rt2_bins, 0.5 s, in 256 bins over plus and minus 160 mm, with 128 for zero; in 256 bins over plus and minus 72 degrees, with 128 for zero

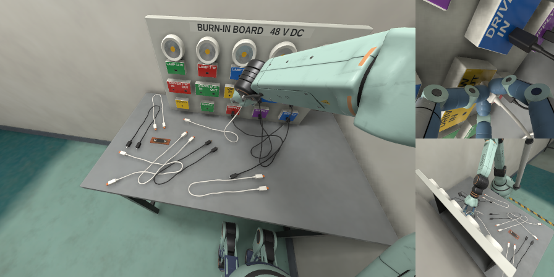R 578 159 958, 71 -2 -70, -70 3 -71, 4, tips 0 -2 138, 12 7 143, -12 5 144. Base. Head 10 54. Camera 69 223 1324, 59 10 -80, 17 -99 0

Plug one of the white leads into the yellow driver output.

0 116 128 131 128 128 128 241 128 121 132 150 141 143 104 140 144 129 128 128 128 128
